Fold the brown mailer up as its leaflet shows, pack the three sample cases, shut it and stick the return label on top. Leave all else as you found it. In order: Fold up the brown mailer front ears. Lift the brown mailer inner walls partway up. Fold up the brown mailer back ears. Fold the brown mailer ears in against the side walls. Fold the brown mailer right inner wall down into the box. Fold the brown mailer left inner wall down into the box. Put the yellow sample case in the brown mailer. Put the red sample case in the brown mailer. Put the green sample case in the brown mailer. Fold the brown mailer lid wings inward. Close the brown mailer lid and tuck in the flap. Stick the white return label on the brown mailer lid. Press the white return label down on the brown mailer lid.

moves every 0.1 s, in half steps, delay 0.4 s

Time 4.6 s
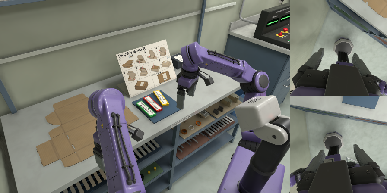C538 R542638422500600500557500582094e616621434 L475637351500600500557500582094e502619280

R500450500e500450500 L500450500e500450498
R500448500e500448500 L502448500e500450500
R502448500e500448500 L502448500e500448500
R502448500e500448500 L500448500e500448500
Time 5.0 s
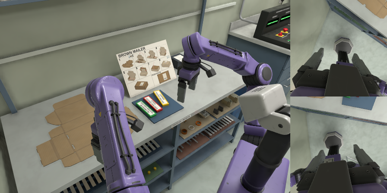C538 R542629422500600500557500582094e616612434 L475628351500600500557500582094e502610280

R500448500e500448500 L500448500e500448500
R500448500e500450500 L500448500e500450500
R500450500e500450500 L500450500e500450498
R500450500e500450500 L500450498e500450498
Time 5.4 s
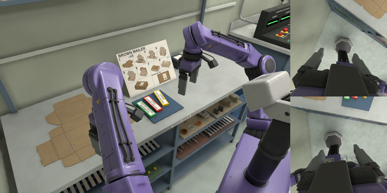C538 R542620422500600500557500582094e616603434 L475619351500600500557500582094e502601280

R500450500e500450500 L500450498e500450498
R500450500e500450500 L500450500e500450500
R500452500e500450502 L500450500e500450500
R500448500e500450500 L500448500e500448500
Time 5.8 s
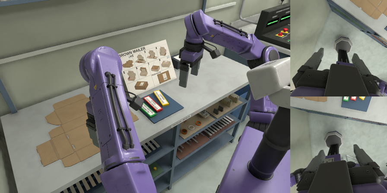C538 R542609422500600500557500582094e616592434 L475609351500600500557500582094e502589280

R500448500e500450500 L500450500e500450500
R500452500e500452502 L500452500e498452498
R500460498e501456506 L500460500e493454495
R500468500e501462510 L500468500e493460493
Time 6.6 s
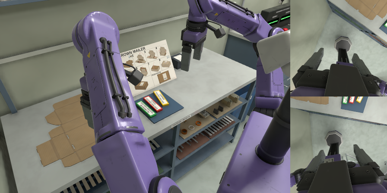C538 R542592422500600500557500582094e616575435 L475592351500600500557500582094e502572279

hold
hold
B504500500
B514500500
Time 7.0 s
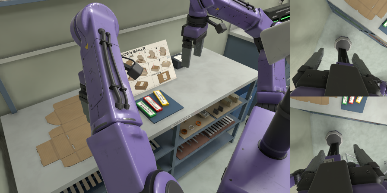C538 R542590422500600500557500582094e616573436 L475590351500600500557500582094e501570279

B528500501
R491504507 B540500501
B550500501
B557500501
B562500502
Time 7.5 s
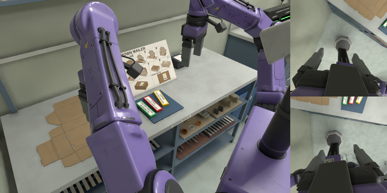C538 R540589423499600500557500582094e611573439 L473589352499600500557500582094e496570282

B563500502
B562500502
B557500501
B550500501
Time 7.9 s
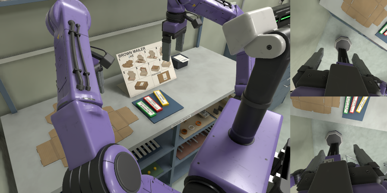C538 R520590437500600500556500583094e591573453 L453590365500600500556500583094e477570296

B541500501
B530500501
B517500501
hold
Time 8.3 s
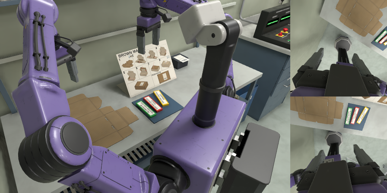C538 R500590450500600500556500583094e574573464 L433590378500600500556500583094e461570306

hold
hold
hold
hold
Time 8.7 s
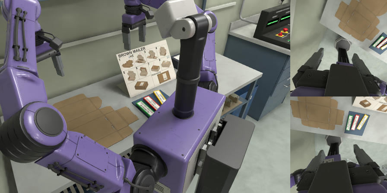C538 R488590458500600500556500583094e563573472 L421590386500600500556500583094e450570314

hold
hold
hold
hold
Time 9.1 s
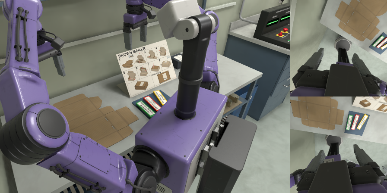C538 R490590456500600500556500583094e563573472 L423589385500600500556500583094e450570314

hold
hold
R490550497500504500500 L491550509500504500500
R482600490498510500500 L486600514502510498500
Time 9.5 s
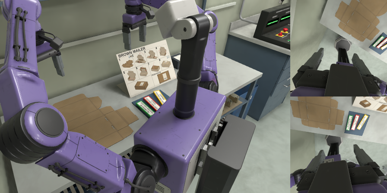C538 R489590457500600500556500583094e563573472 L423589385500600500556500583094e450570314

R478636489498512502500e492562562 L480638519502512498500e432566473
R474644487498512502500e490564560 L477644521502512498500e432572477
R474644487498512502500e487562552 L477646523502514498500e439572484
R476644487498512502500e486558542 L481644521504514499500e446568489
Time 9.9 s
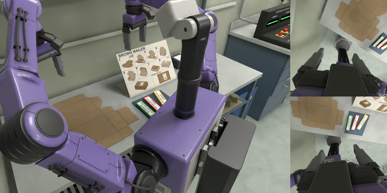C538 R489594456500600500557500582094e562576475 L422594386500600500557500582094e446573312

R480642487496514503500e483554537 L483642521504514499500e453568494
R480642487496514503500e480552533 L483642521504512499500e458566500
R478642485498514502500e476550528 L481644521502512498500e460566506
R476644487498512502500e471550524 L479644521502514498500e465566509
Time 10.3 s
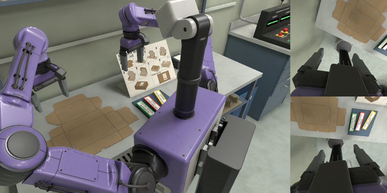C538 R484617455499600499563501578094e561584483 L418617389501600500562499578094e437582310

R474644487498512502500e467550521 L481644521502514498500e467566513
R476644487498512502500e462550519 L481644521504514499500e470566516
R478644487499514504500e458550516 L481644521504512499500e472566520
R478644487499514504500e455552512 L480644519504512499500e475566524
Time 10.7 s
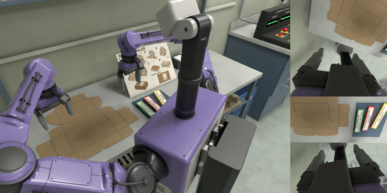C538 R480642452498600498569502572094e557593489 L415642393502600502569497573094e429594310

R478644487498514502500e451554509 L480644519502512500500e480566529
R478642487498512502500e448558505 L480644519502512500500e482566533
R481632491498510502500e454556502 L484632516502510500500e486562530
R487618494498508502500e462554501 L488618512502508500500e491556523
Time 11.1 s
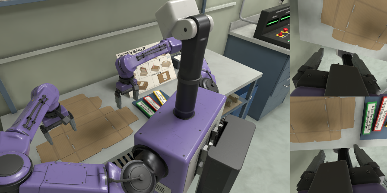C538 R475672450497600497575504566094e548604493 L411671397504600503575495566094e422609314

R494602497 L493602507e493550523
R498584500 L496584503
R500554502 L500554500
R500526502
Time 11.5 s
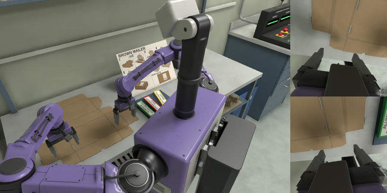C538 R472694447496600497579505561094e541612493 L409694400505600503579494561094e420618318

hold
hold
hold
L498500500
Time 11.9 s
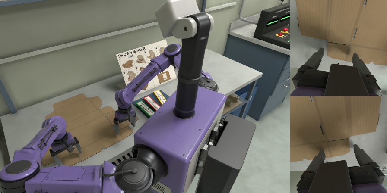C538 R471710447496600496580506559094e536619493 L408710401505600503581494559094e419625322

R496504503 L498504502
R494508503 L497508505
R496510503 L499510504
R498510502 L499512504
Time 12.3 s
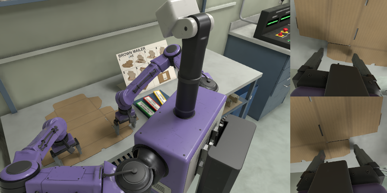C538 R471710447495600496580506559094e536619493 L408710401505600504580494559094e419625322

R498510500 L500512502
R500512500 L500510500
R500512500 L500510500
R500512500 L500510500
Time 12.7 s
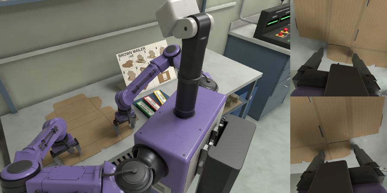C538 R470712447495600496581506559094e535620493 L407712402505600504580494559094e419626323

R500500500 L500500500
hold
hold
hold
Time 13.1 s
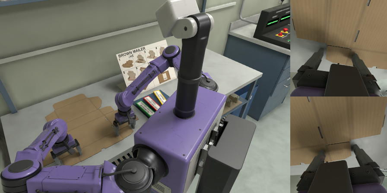C538 R470713448495600496581506559094e534621493 L407713402505600504580494559094e419626323

hold
hold
R497502496 L504500501
R495504493500500502500 L508502503
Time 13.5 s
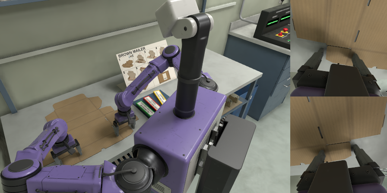C538 R470713448496600496581505559094e534620493 L407713402505600503580494559094e419626323

R490504489 L511502507
R488504488 L511502507
L507502505
R491502493
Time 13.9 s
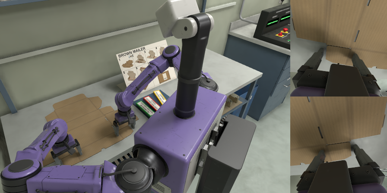C538 R470713448496600497581506559094e534620493 L408713402505600503580494559094e419626323

R494500497502500498500 L502500502499502504500
R494498499505500493500 L500496502495502509500
R496496499509500489500 L503494504492500513500
R496492499509500489500 L503490504490500514500
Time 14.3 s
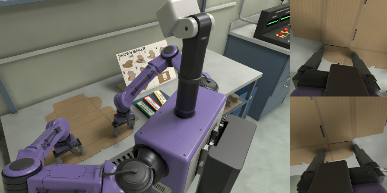C538 R469713446496600497580505559094e532620492 L409713403504600503580494559094e419626324

R495482497503500495500 L506482503495500505500
R493472495499500504500e511492505 L509472505503500495500
R489458491490500516500 L513460508512500484500
R486448490485500522500 L516450512517500477500
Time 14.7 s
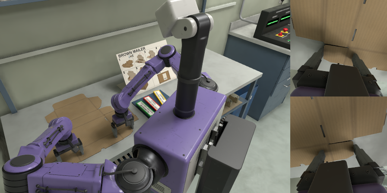C538 R469713446501600501581498559094e529619490 L409713403498600499581502559094e419624326

R480442487480500529500 L520444515520500471500e500502460
R477444483476500532500 L525446517524502468500e500508460
R473452482474500534500 L527456518524502466500e501514464
R471462480474500534496 L529464520526500466496e500518472
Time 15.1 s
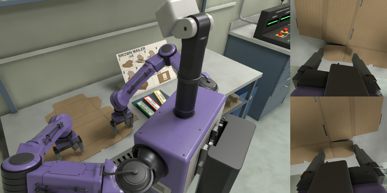C538 R468708445499600499581501559094e529617490 L410707403501600501581499559094e419622326

R469474478474500534500 L529476522525500464500e501522476
R466484476474500532478 L532488524523500464480e500528484
R464502475477500525500 L534506526518500469500
R460524471482500519480 L534526526513500478480
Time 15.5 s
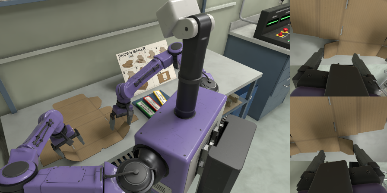C538 R464697443478596485578527557094e543617495 L414696406520597516578474557092e419623318

R457542470 L534544526508500485500
R457554470495502505484 L531554522505500491485
R462572473 L529568522
R459552478499500504494e454530488 L528546528504500497494
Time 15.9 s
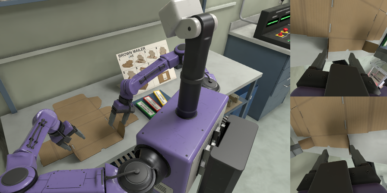C538 R461692440465590475572543554056e547620496 L419692410533591525574458553056e419625316

R473544480 L531542522502500500500e501522518
R481540482 L527538517
R488534488 L518536510
R489530493 L507532507
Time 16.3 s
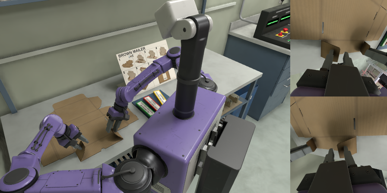C538 R453701435463589473572546552027e540623495 L424701414538588527571453552028e419629319

R494518499
R500504500 L500504500
R509482507503500494500 L493482495495500507500
R518460514508500487500e504468501 L484458486490500514500e496482501
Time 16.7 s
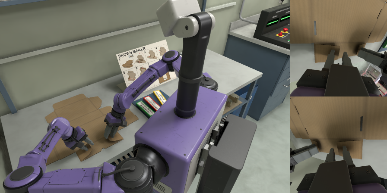C538 R450708432462588472571547552027e533628493 L429708417538588528571453552028e419633323

R532444526515500480500e508452501 L466444476485500520500e499452492
R549446534520500473500e510446499 L453446464480498527500e499442494
R560464542524500468500e510448499 L441464456478500531500e501444496
R563484546522500469500e508460499 L437484454478500529500e504462499
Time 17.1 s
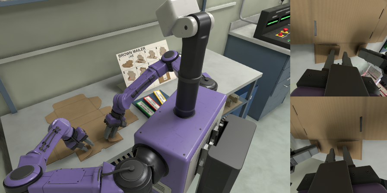C538 R450707432464589473572545553027e533628493 L428707416536589526572455552028e419632323

R545496534515500478500 L453498466485500520500e502480498
R523500519
R507500507503500495500
R502500502 L500500498
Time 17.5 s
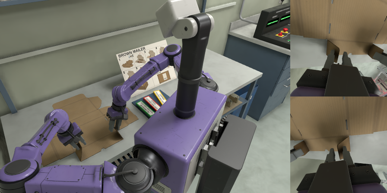C538 R459699438478596484578527557028e535619493 L420699410521597516578474557028e419624322

L500500500498500500500
L500500500
hold
R500504500502500498503 L500504500498500502503
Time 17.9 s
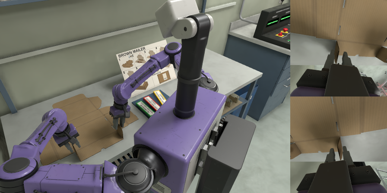C538 R463699442485598489579518558028e536616493 L415699407514598511580482558028e419621321

R503520504509500489500 L496520499493500511500
R503536506516500482500 L492536497487500520500
R501534504514500482500 L492534497488500518500
L494518499493500511500
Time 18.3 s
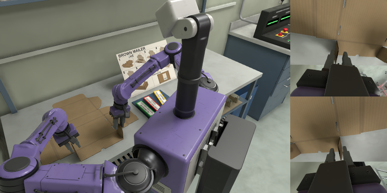C538 R463699442486598489579518558028e536616493 L415699407514598510580482558028e419621322

hold
hold
hold
R500500500500500500469 L500500500500500500469
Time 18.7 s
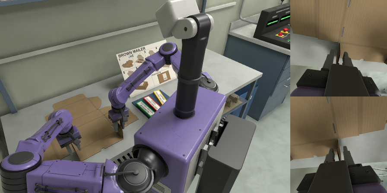C538 R463704443495600497581506559031e529615490 L414704407505600504581493559031e419620325

hold
hold
hold
hold
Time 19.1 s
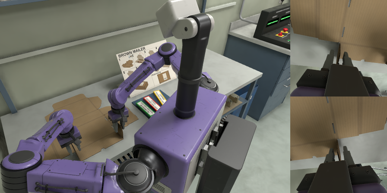C538 R463704443495600497581505559028e528615489 L414704407504600504581494559031e419620326

hold
R502500502500498500500 L504500499500498500500
R505500507500492500500 L518500496500492500500
R510500513500484500500 L533500489498486500500e500494488
R514500514500480500500 L544502486498480500500e500494486
R516500516500478500500 L550502485500478498500
